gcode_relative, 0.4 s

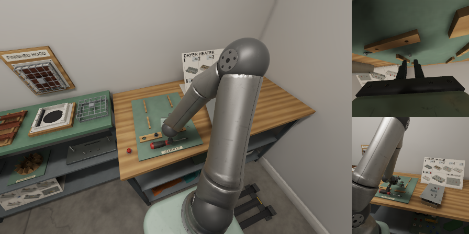R 505 -45 43, 73 -28 -63, 36 93 0, 18. Camera 6 122 641, 63 -24 -74, -35 -94 0

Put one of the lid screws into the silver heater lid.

G91 G1 X4.4 Y-1.9 Z-14.3 A0.1 B0.2 C0.8 S18.0
